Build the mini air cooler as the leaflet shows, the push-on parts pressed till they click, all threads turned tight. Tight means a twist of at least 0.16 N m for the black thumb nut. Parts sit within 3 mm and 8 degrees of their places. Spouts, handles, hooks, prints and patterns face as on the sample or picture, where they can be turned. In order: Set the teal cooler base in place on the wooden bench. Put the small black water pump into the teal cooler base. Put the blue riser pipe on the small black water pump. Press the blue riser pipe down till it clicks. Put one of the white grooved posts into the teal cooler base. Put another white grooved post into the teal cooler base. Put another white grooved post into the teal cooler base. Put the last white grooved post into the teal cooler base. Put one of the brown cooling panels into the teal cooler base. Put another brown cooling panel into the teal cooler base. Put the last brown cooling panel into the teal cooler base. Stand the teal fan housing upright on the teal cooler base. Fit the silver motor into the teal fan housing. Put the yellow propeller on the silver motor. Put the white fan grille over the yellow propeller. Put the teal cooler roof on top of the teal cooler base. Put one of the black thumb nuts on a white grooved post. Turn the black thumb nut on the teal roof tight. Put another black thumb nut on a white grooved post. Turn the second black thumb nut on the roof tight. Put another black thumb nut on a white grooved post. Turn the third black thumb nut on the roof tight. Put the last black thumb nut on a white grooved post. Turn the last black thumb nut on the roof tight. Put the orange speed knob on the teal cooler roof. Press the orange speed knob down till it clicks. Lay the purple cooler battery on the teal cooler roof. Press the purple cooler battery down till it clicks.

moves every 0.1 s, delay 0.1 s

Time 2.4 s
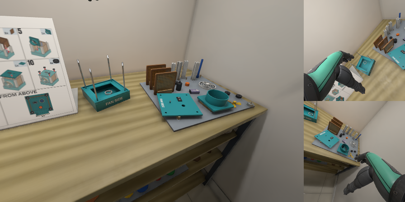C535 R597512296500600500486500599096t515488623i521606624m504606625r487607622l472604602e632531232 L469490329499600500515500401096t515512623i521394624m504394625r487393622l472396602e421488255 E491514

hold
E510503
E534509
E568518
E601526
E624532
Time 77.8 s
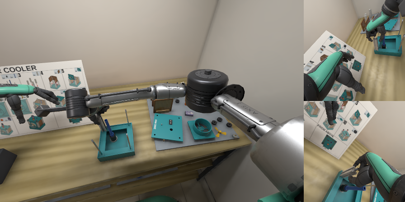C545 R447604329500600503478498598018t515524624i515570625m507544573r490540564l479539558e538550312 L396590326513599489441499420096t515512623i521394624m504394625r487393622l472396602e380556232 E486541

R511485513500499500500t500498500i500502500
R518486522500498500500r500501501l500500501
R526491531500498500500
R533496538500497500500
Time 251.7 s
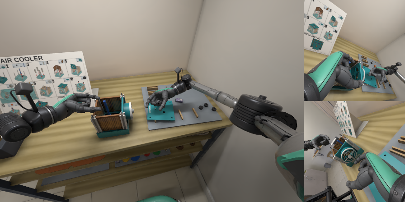C545 R506610350458527413418530549042t515508624i515586625m506544574r490540566l478540559e576566306 L451585332586540531540484410043t515493624i515414626m506457574r490460566l478461560e379558220 E486541

R505498499514488507500 L531495492489492514500
R505497500515487507500 L534495491489491514500
R506498500515488507500 L534497491488491515500
R506497499515488508500 L534501490488492515500
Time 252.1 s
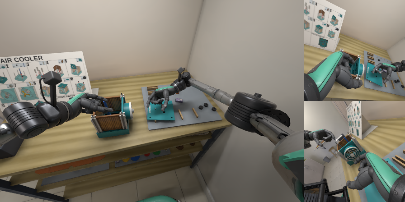C545 R508609350467537414411516542042t515508624i515586625m506544574r490540566l478540559e572565308 L460584330576556534552481416043t515493624i515414626m506457574r490460566l478461560e384566229 E486541

R507497499515488508500 L535504490488492515500
R507497499515487507500 L536508490488492515500e536509556
R507498498515487507500 L535510491488492515500e541503556
R506498498515487507500 L534512491488492515500e545500552
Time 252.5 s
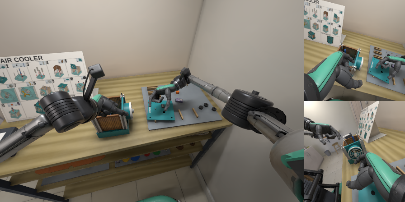C545 R512609350477554419403497525042t515508624i515586625m506544574r490540566l478540559e570564309 L475585325557576531567480428043t515493624i515414626m506457574r490460566l478461560e396574250 E486541

R506498498515488507500 L534513490488492515500
R506497498514488507500 L534511491488492514500e548492543
R507497498513489507500 L534511491489493513500e538464547
R507498498514489507500 L533511491489492514500e534437551
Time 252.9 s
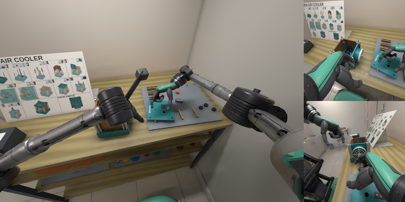C545 R515609350485568428401484506042t515508624i515586625m506544574r490540566l478540559e571563309 L488591321537590523578484439043t515493624i515414626m506457574r490460566l478461560e415574269 E486541

R507498498514488507500 L531512492488491515500e541431546
R507498498515488507500 L532512492488491515500e553441534
R507497498515488507500 L533514491488492514500e558457522
R508498497515488508500 L530518492489493512500e555475512
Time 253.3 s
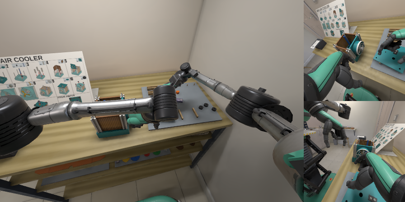C545 R517609350488578439404476489042t515508624i515586625m506544574r490540566l478540559e574562309 L499595318519597514586491450043t515493624i515414626m506457574r490460566l478461560e432550287 E486541

R507498497515487508500 L525523493491493510500e548493504
R507498498515487507500 L517528496494495507500
R506498498514488507500 L510529497496498504500
R507502497512490506500 L504525498e509519497
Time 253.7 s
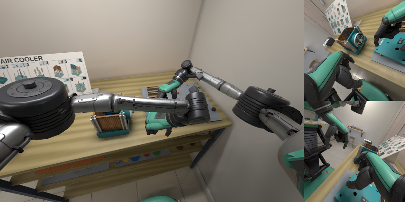C545 R520608350488588454410471466042t515508624i515586625m506544574r490540566l478540559e578561308 L509603315501600502591500460043t515493624i515414626m506457574r490460566l478461560e451545290 E486541

R505504498510492505500 L502517499e502518497
R504505499507494503500 L500509500
R502504499504496502500
R501503499
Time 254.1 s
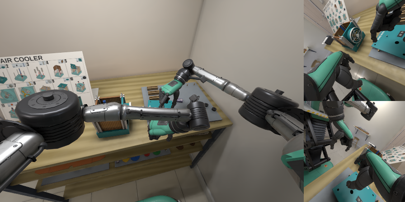C545 R523610349486594468419471449042t515508624i515586625m506544574r490540566l478540559e582561307 L511613314499600499592501460043t515493624i515414626m506457574r490460566l478461560e454551288 E486541

hold
hold
hold
B501497503
B504487513
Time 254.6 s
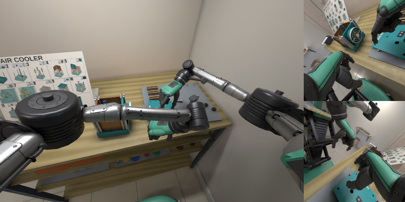C545 R523611349486594469420471448042t515508624i515586625m506544574r490540566l478540559e582561306 L511613315499600499592500460043t515493624i515414626m506457574r490460566l478461560e454551288 E486541

B510473528
B515458542
B520448552
B522442558
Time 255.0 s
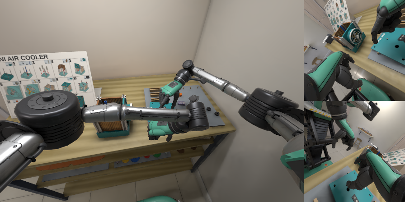C544 R523610350487594470420472447042t515508624i515586625m506544574r490540566l478540559e584561311 L511612315500600500592500460043t515493624i515414626m506457574r490460566l478461560e456551290 E486541

B524441560
B522445557
B519452550
B514463539
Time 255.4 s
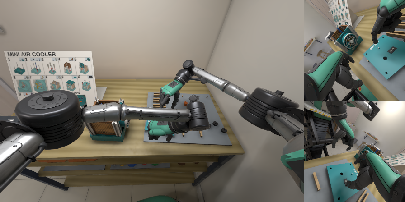C545 R523611349486594469420471448042t515508624i515586625m506544574r490540566l478540559e581561306 L511613314499600499592501460043t515493624i515414626m506457574r490460566l478461560e453551288 E486541

B508476525
hold
hold
hold
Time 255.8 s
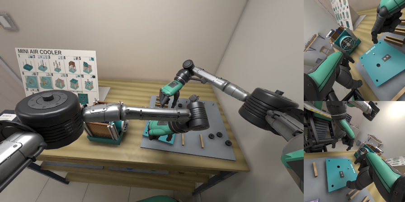C545 R522611349486594469420470448042t515508624i515586625m506544574r490540566l478540559e581561305 L510613314499600499592501460043t515493624i515414626m506457574r490460566l478461560e452551287 E486541

hold
hold
hold
hold
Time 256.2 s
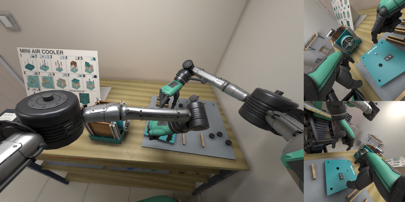C545 R523610349486594469420471448042t515508624i515586625m506544574r490540566l478540559e582561307 L511613315499600499592500460043t515493624i515414626m506457574r490460566l478461560e454551289 E486541

hold
hold
hold
R499504501500498500500 L503504501500498500500
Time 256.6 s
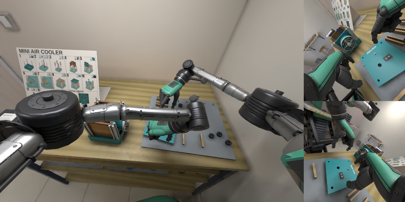C545 R523610349486594469420471448042t515508624i515586625m506544574r490540566l478540559e582561306 L511613315499600499592500460043t515493624i515414626m506457574r490460566l478461560e454551288 E486541

R498510503500495500500 L506510502500495500500
R497520504500492500500 L508519502501492500500e514518494
R496527505500491500500 L509525502501491500500e516525491
R497526503500493499500 L506525502501494500500e513523491
